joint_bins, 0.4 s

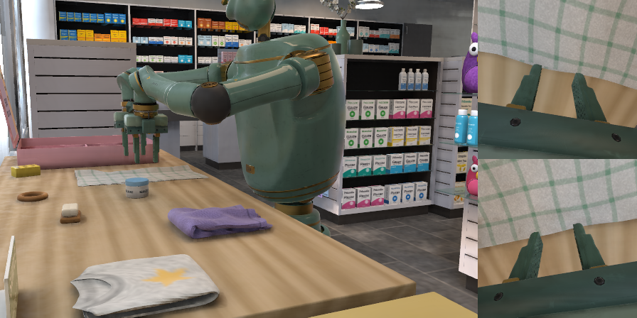R joints 96 39 -86 110 119 -105 16, 485 -137 67, 1 9 -100, 100 -4 0, 40. L joints 88 15 -77 97 118 -118 27, 484 7 67, 0 -8 -100, -100 4 0, 40. Torso joints 224. Base. Camera 794 1306 267, -41 -90 -15, -91 41 1

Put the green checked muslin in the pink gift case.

110 124 125 122 103 140 122 93 109 123 125 119 102 139 114 92 128 128 128 128
